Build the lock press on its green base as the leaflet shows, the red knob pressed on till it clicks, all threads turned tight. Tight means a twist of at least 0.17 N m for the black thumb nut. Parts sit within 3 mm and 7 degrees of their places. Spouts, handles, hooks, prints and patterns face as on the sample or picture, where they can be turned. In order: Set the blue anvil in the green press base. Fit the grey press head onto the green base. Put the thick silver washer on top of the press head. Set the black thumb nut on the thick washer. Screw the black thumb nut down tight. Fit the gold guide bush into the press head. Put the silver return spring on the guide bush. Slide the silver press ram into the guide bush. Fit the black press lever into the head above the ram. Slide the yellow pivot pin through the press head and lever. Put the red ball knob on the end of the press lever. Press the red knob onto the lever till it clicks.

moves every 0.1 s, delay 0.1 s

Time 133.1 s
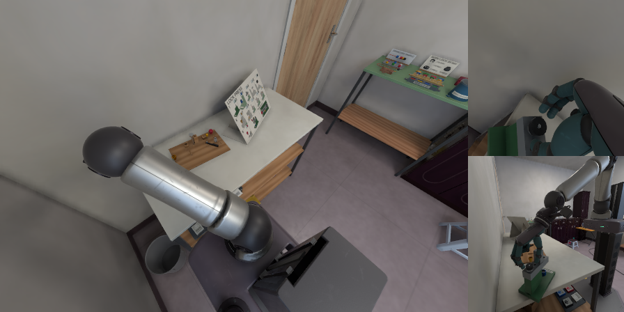C554 R369670370499600500431499572038t515520624i523573625m506573625r490540566l479539559e442567301

R501505500500500500500
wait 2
R502499500
hold
Rt500505500i500496500m500495500
hold
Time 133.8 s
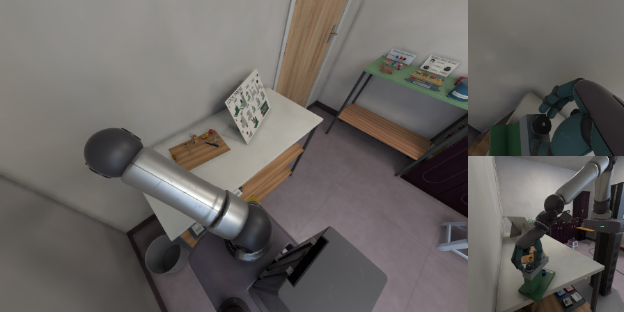C554 R369672370500600500431500572038t515520624i523573625m506573625r490540566l479539559e441569302

Ri500496500m500495500
Rt500504500i500496500m500495500
Rt500504500i500496500m500495500
Rt500504500i500496500m500495500
Rt500505500i500496500m500497500
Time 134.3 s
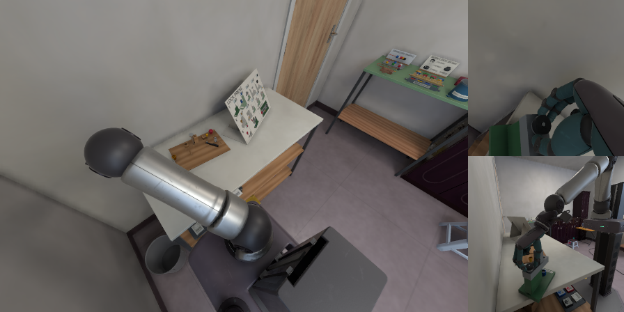C554 R369672370500600500431500572023t515527625i523566625m506565626r490540566l479539559e441569302

Rt501507498i500497499m500496498
Rt502523492i499490497m500488495r500500498l500500498
Rt504537482i498482493m499481490r500500497l501500497
Rt505541479i497479492m499479489
Ri497479492m499478489r500500497l501501497
Rt509538481i496479492r500500497
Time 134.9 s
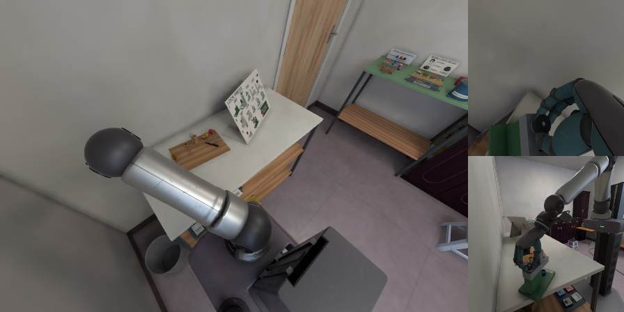C554 R369672371500600500431500572016t512532623i525564625m506563625r490540563l479539556e441569302

Rt509534484i496481493m499481491l500500498
Rt510538480i496479492m498479490r500500497l500500498
R503498501i496479492l500501498
R505498503t511539480r500501497l500501498
R507498503m494479489l500501498
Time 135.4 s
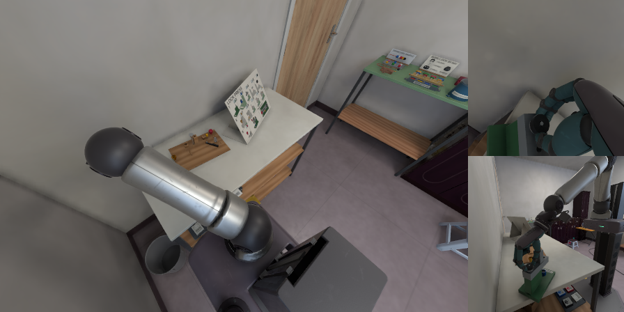C554 R369672371500600500431500572016t512532623i525564625m511563625r490540559l479540553e442569302

R509499505
R511499507i496478491m494478489r500501499l500501499
R512499508
R512499507t509538480i496476491m497481490r500501499l500501499
Ri495469487m503503502r500501499
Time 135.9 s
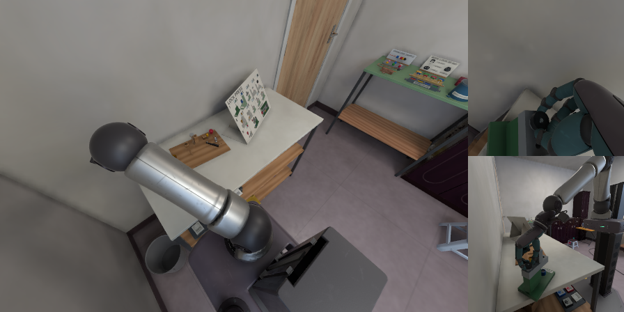C554 R372672373499600500430499572005t516537623i525570626m504544616r490541557l478542551e443567305

R504499503t507530483i495469488m501503502
Rt506531483i495468487m501501501r499501499
hold
Rt504523489i493476492m500499500r500501500
Rt501509497i497492498m499500500r501500500
Rt500499500i500501500m500502500
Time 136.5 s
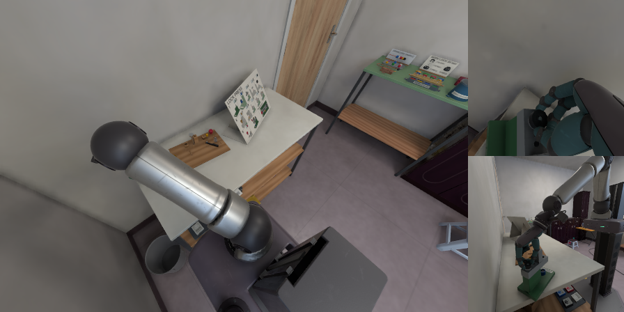C554 R372672373499600500430499572005t517537623i527570626m505544616r490543556l478542551e444567305

Rt500497500i501503500m500504501
R503499502t500496500i500505500m500506501
Rt498487501i499508500m501518506r500498504l500498503
Rt497485501i497503500m501522508r499499504l500499503
Rt496484501i497497499m502524508r499500505l501498506
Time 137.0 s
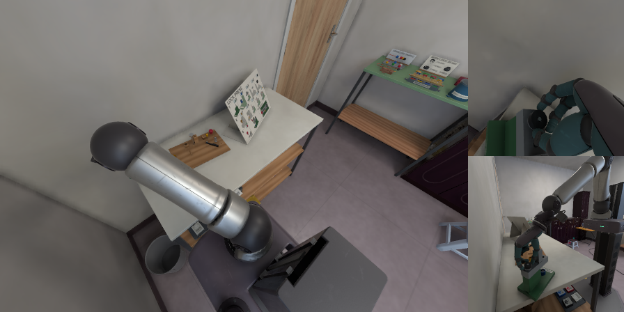C554 R372672374500600500431500572020t518532623i527578626m505556620r491541558l478541552e444567305

Rt495484501i497494500m501511504r500499505l501499503
Rt495486501i499495500m500503501r500499505l501498504
Rt495488500i499497500r500498503
Rr500500502l500499502
Rr500500502l500500502
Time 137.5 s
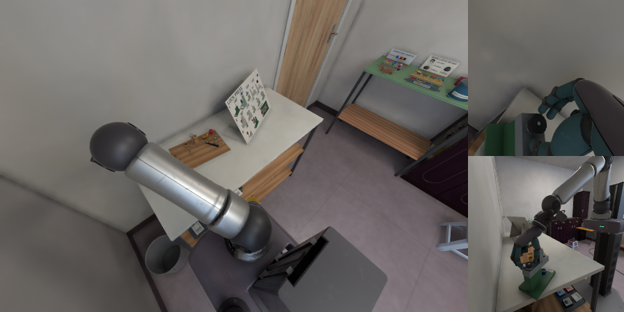C554 R372672374500600500431500572037t515519624i524572626m506571625r490540565l479539558e444567305

hold
Rt498496500
Rt498497500
Rt498498501
R501499499500497500500t498499501
R499499498500494500500t499501500
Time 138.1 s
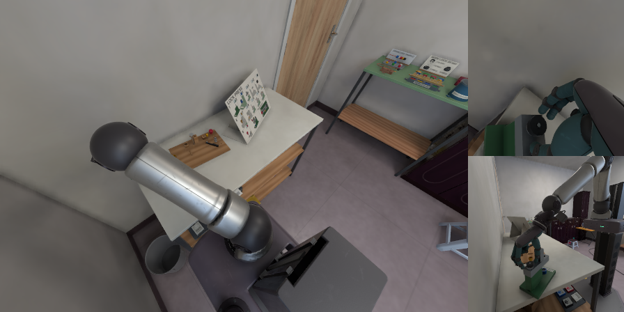C554 R372672373500600500431500572039t514517625i523571626m506571625r490540566l479539559e444567305

R497498498499493500500t500502500
R496498499499493501500t501504500
Rt502504500
hold
hold
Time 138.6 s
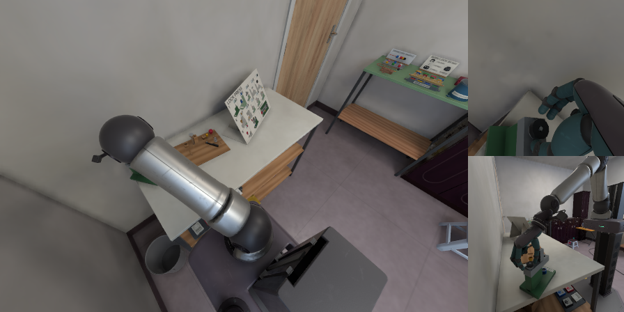C554 R370672373500600499425500566035t514521625i523571626m506571625r490540566l479539559e446567310

hold
R501500500500488500500t501502500
R501500499500476500500
R502499501500465500500e537505560
R501498501500460501500
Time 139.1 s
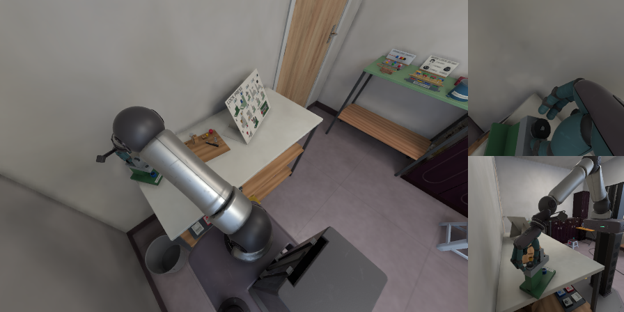C554 R371672373501600499412501547034t515522625i523571626m506571625r490540566l479539559e453567321

R501498500500457501500
R500497500500456501500
R501497501500459501500
R502498501500464501500t500500499
R502498501500476501500
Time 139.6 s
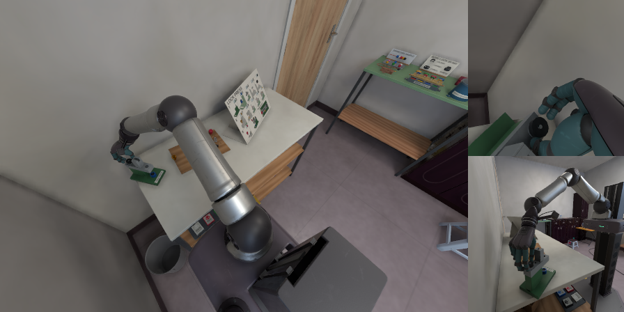C554 R370672373501600500400501493034t515523625i523571626m506571625r490540566l479539559e464575338

R502499500
R502499500499496501500
hold
hold
hold
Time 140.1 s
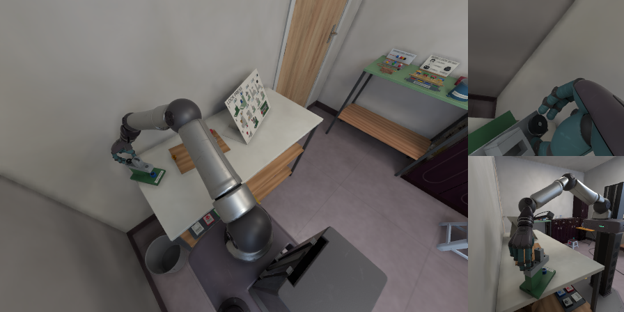C554 R371672373499600500403499477034t515522624i523571626m506571625r490540566l479539559e466581343

hold
R501499499
R500499498
hold
R500499498
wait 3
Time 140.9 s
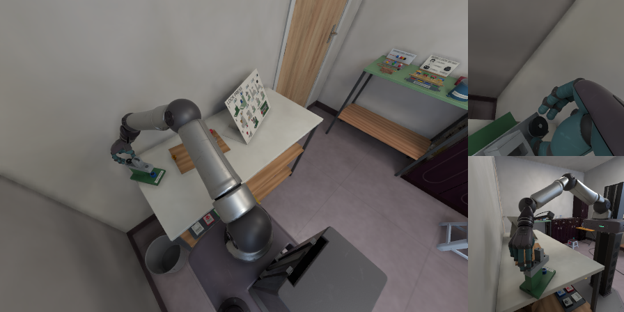C554 R370672372499600500403499477034t515522624i523571626m506571625r490540566l479539559e465581343

R502499498t500509501i500494500m500495500
R504499497
R504499497t500504500i500494500m500495500
R504499497t500498499i500495499m500495500
Rt501509498i500496499m500497499r500500499
Rt502522494i499491497m500493497r500500497l501501498
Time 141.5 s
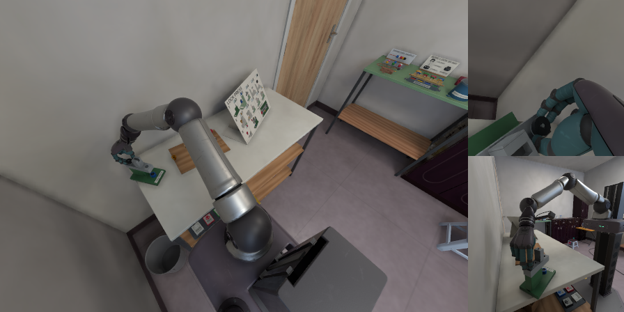C554 R371672371499600499403499477023t515527624i524564625m506564625r490540566l479539559e466580343

Rt504533488i498485495m500489494
Rt504533486i498483494m499487494r500500497l501500497
R502499501t504530488r500500497l500500497
R504499502t503527490i497484495m499489496r500500497
R506499504t503524491i497486495m500490496r500500497l500500498
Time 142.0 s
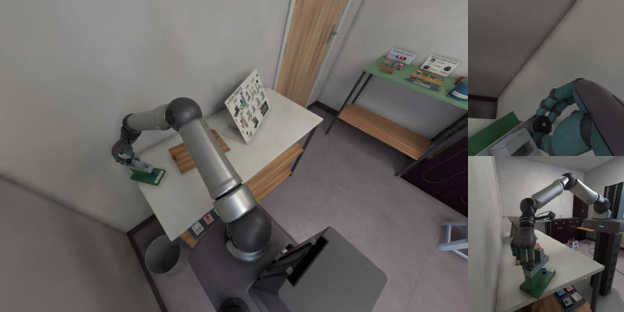C554 R371672372499600499403499477018t515531624i525564625m505563624r490540561l479539555e467580343

R508499506t503520493i497488496m501492497r500500497l501501498
R510499508t502516495i498489497m501494498l501501498
R511499509t502513496i498489497m500494498r500501497l500501498
R513499509t501511497i498489497m500492497l500500498
R512499508t500510497i498487496l500501498
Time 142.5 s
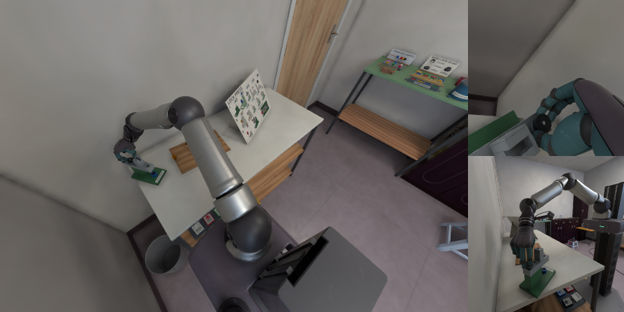C554 R374672374499600499403499477019t516532624i525567626m506565625r490541557l479540552e469579345

R511499506t500511497i497486496r499501499l500501499
R510499506
R510499506t499513496i497486496r499502499
R510500506
R509500505
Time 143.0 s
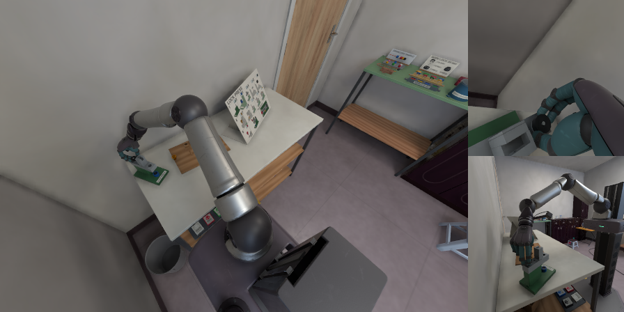C554 R377672376499600499403499477019t517532624i524567626m506564625r490542556l478542551e471579345

hold
hold
R503499501
R501499499501501499500
R501499499501507499500
R502499499500513499500t497514496i498485496
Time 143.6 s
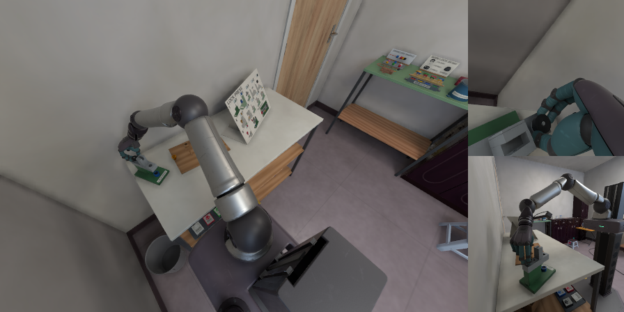C554 R377672376500600500402499480019t517531624i524567626m506564625r490543556l478542551e470578345

R502499500500519500500
R502500500500521500500
R503500501500523500500t500514496i499490497m500494498
R503499501500523500500t502512496i499491497m500495498
R503499502501523500500t503511497i499493498m500496499
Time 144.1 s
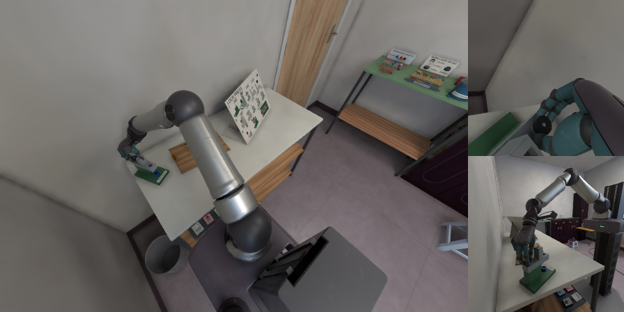C554 R377672376500600499400500507019t512531624i524564626m507564625r490543556l478542551e469573341

R502499502501521500500t504509497
R502499501501514500500t505510497i498492497m499494498
R502499501500507500500t506511497i498491497
Rt506513497i498491497
Rt507517495i498489497m500492497
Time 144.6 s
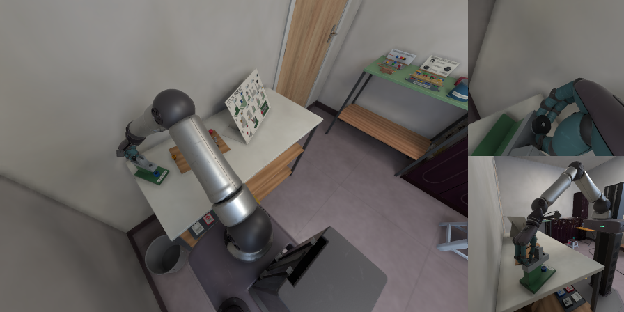C554 R377672376499600500404500529019t511531624i524564625m506565625r490543556l478542551e465568334

Rt508518495i497488497m500491497
R502499500500501500500t508521493i497486496m499490496
R502499500500507500500t509529488i496482493m499486494
R501499499500514500500
R501499499500520500500t510527489m500487494
R501499499500522500500i497483494
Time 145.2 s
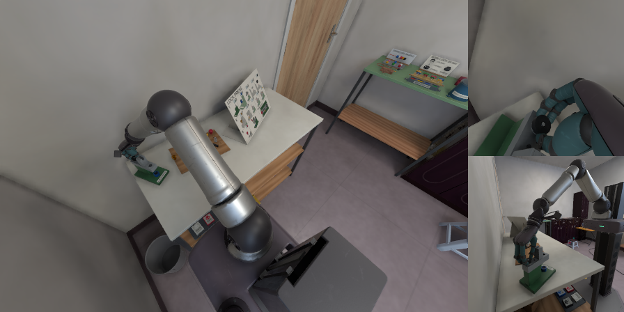C554 R377672376499600499409500541017t510532624i524564625m506564625r490543556l478542551e461566328

R502499500500522500500
R502499500501520500500t512526490i497484494m499489495
R501499500501514500500t513524491i496485495
Rt513523492m499489496
R501499500500503500500t514523492i496486495m500490496
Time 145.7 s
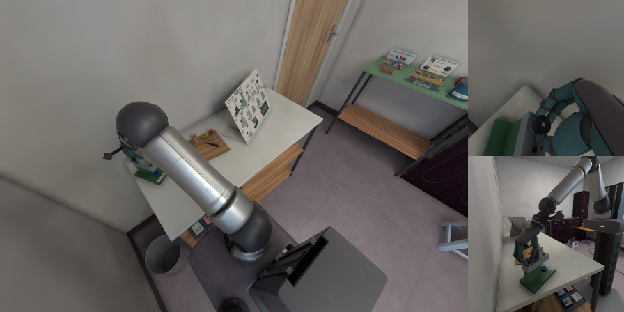C554 R377672376499600500421499562017t510532624i524564625m506563624r490543556l478542551e452564316

Rt514522492i497486495m500492497
Rt515522492i497487495m500493497
R501499499500502500500t515521493i497487496
R501499499500508500500
R501499499500514500500i497485495
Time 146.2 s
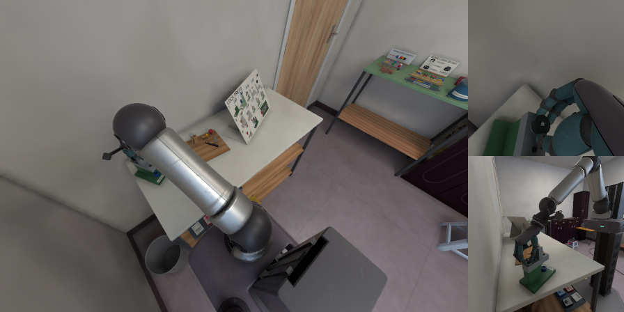C554 R377672376499600500422499563017t511531624i525564625m506562624r490543556l478542551e451564315

R500499499500519500500
R500499499500519500500
R500499499500514500500t514521492m500495498
R500499499500508500500
hold
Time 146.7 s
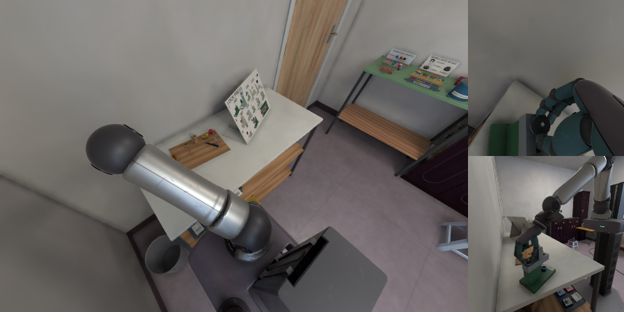C554 R377672376499600500438500579017t510531624i525564625m506562624r490543556l478542551e442567302

Rt516523492i496484494m499494498
hold
Rt513518494i497487496m500495498
Rt505506499i499496499m501499500
Rt500499500i500501500m501502500
Rt500497500i500504500m500504500
Rt501495500i500505500m500506500
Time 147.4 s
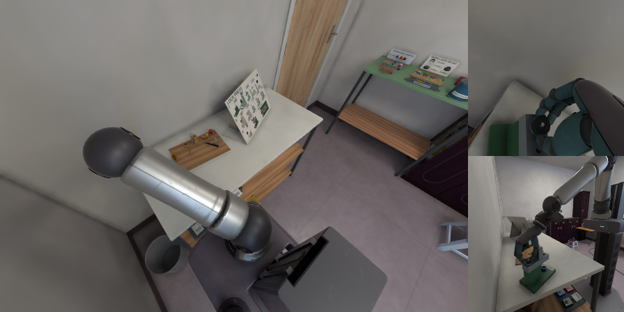C554 R377672376499600500439500579018t509530624i526564625m506562624r490543556l478542551e442568301

Rt504492500i499507500m500509501r500500503l500499502
Rt506493500i499504500r500499504l500498505
Rt504497501m500503501r500498507l500499504
Ri499499500r500499504
Rr500501503l501500502
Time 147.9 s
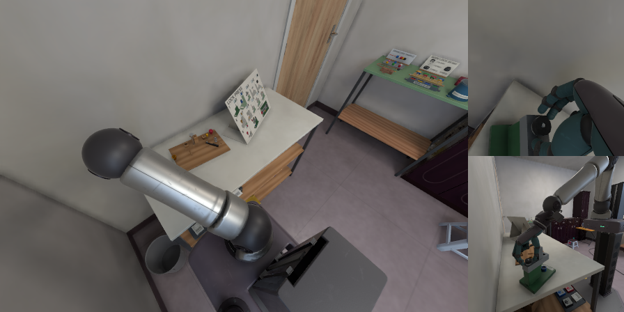C554 R377672376499600500440500580035t514522624i525571625m506571625r490541562l478540555e442568301

Rt501501500r500500502
Rr500500502l500500502
Rl500500502
Rr500500502
hold
Rr500499501
R502499501l501499501
hold
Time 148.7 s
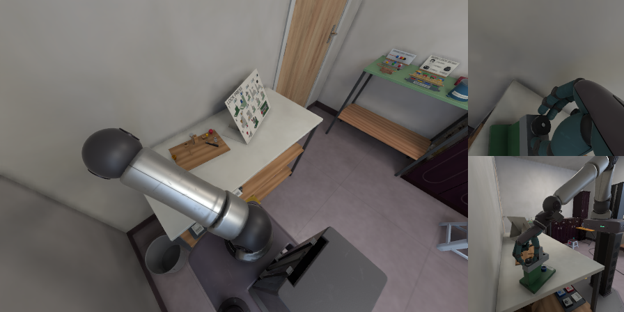C554 R377672376499600500440500580033t515523625i524570625m506571625r490540566l478540559e442568301

hold
hold
R502491500t500498500i500502500m500501500
R503482501
R506468502
R512461505m500501500
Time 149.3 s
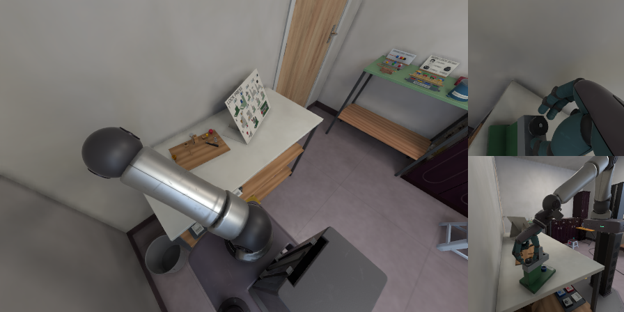C554 R377670376499600500440500580035t515522625i524572625m506572625r490540566l479539560e443566301

R525463511500501500500
R538474518
R547495522500502500500
R549513523500502500500
R547529523500502500500
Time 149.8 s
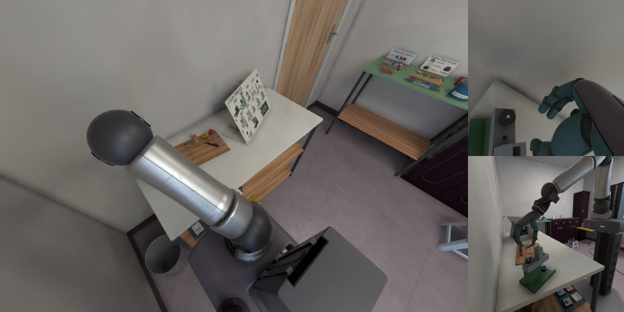C554 R390658383499600500441500581036t515521624i524572625m506573626r490540566l479539560e453556305

R545536522500502500500
R542541520
R539544518500502500500
R534543515
R528541512
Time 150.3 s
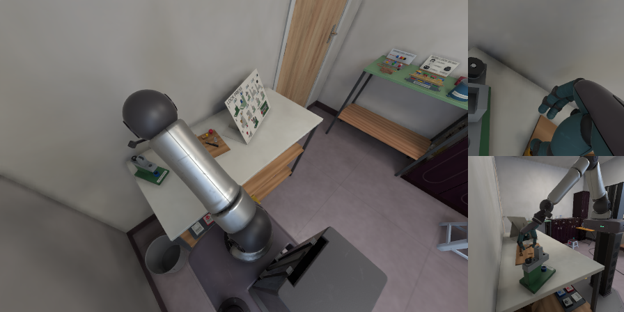C554 R407673390499600500443500582036t515521624i524572625m506573626r490540566l479539560e460558318

R519533508
R512525505
R506514502
hold
hold
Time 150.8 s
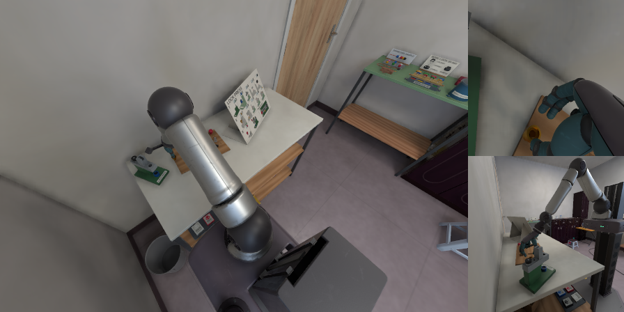C554 R415687394500600500444500583036t515521624i524572625m506573626r490540566l479539560e464564330

R501499500
hold
R501500500500501500500
R503506499500505500500
R505512498500508500500
R505517498500508499500
